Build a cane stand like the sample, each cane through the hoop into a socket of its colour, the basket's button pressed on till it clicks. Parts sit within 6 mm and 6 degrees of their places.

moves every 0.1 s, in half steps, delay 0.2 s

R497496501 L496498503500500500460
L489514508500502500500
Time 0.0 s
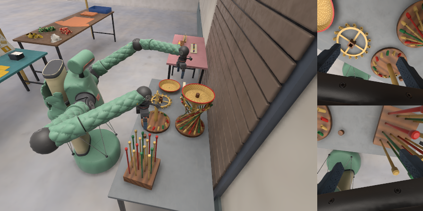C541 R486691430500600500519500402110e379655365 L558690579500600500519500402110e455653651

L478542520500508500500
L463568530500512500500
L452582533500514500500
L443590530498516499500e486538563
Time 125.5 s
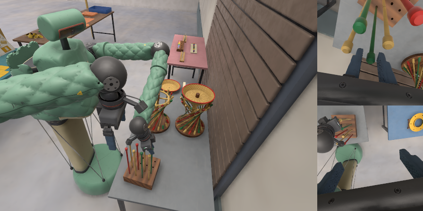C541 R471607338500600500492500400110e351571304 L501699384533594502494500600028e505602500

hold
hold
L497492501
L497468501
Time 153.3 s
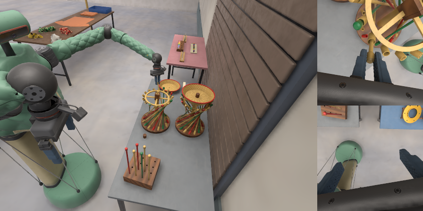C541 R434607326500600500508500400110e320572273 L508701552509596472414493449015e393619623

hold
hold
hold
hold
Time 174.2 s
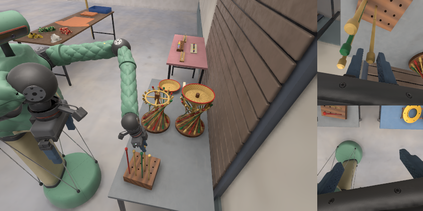C541 R434607326500600500508500400110e320571274 L491699387533594497511500599028e444603505

hold
hold
L498492504
L496468503e497490489
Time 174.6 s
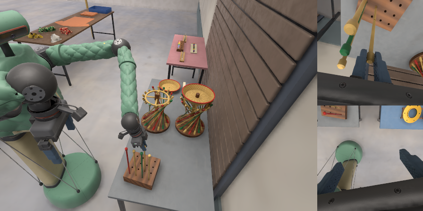C541 R434607326500600500508500400110e320571274 L491699387533594496512500599015e444603505

L496440503
L496414503
L497402505
L497404523501508498500
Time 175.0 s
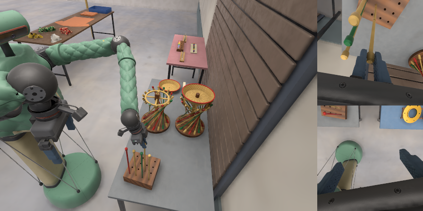C541 R434607326500600500508500400110e320571273 L491691387533594496512499599015e443598506

L495414543504516497500
L490422565507526495500
L485428578509532496500
L485430587511536497500e481466576
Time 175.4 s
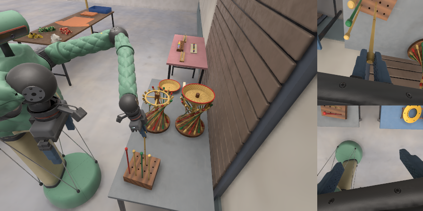C541 R434607326500600500508500400110e320571274 L490671393534594495520497598015e440588513

L484432584511536497500e479468573
L484428584510536494500
L485432583510534494500
L485430587512536495500
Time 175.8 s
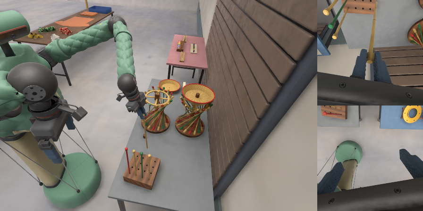C541 R434607326500600500508500400110e320571273 L488659409536593493543490590015e435579532

L486432585511536497500
L486430585511536497500
L483432586511536497500e464486574
L484432584510534494500
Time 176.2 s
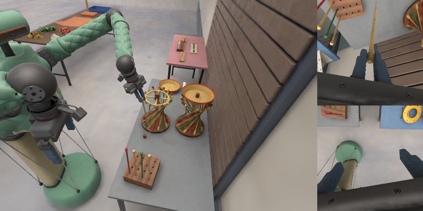C541 R434607326500600500508500400110e320571273 L485642429537592490567480572015e428573552

L484428584510534494500
L482432584511536497500
L484432584511536497500
L484434584512536495500e460502565
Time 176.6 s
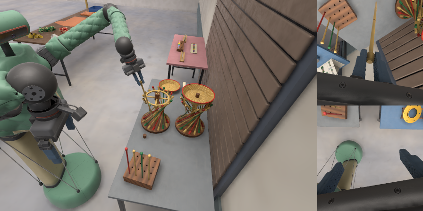C541 R434607326500600500508500400110e320572273 L482628447538592487582473550015e418570571

L484438584512536495500e458502561
L480444583509534496500
L479448582509536496500
L477458581512536495500
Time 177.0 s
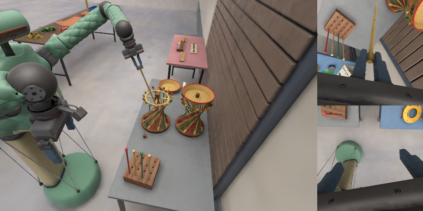C541 R434607326500600500508500400110e320572273 L479614465538591484591467523015e408570588

L478464579512536495500e462518552
L476472578511536497500e463522551
L472478576509536496500e463528551
L471486578510536494500e461532552
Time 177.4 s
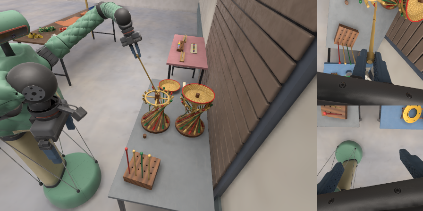C541 R434607326500600500508500400110e320572273 L475606482536591481593462496015e398573602

L470492577512536495500
L469498574511534497500
L468506571511534497500
L465514572512536495500e457536545
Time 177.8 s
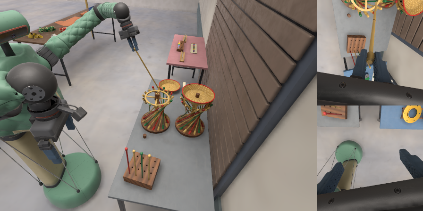C541 R434607326500600500508500400110e320572273 L469604499534592479586460468015e388580615

L465518570510536494500
L462522570509536496500
L462526570511536497500
L462526570512536495500
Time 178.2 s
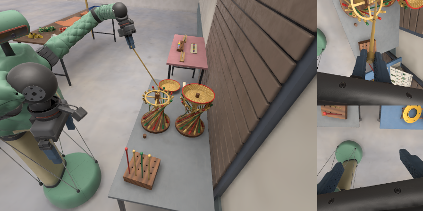C541 R434607326500600500508500400110e320572273 L463607514532592477573461444015e377588626

L462526570512536495500e448540538
L462526570509536496500e445538534
L463526569509536496500e447538530
L462528570512536495500
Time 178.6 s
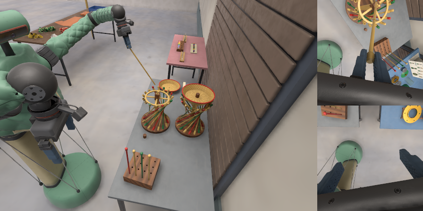C541 R434607326500600500508500400110e321572273 L455614528529593476553464423015e365598635

L463526569512536495500
L464526571512536495500
L464526571511536497500
L464524567511534497500
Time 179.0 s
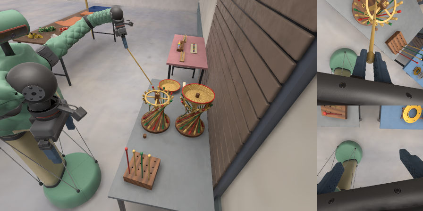C541 R434607326500600500508500400110e321572273 L448620543526593476528469409015e352607642

L467526562509532496500
L477534551509528496500
L491540534506520497500
L503540515503510499500e495510502
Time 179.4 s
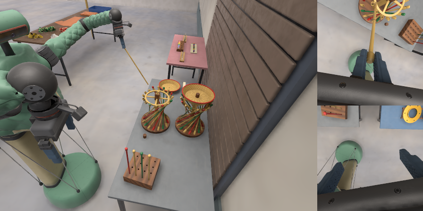C541 R434607326500600500508500400110e321572273 L441626558523594477504475403015e339615647

L510534503500504500500e505502498
L506520497e511498497
L501504498501500498500
hold
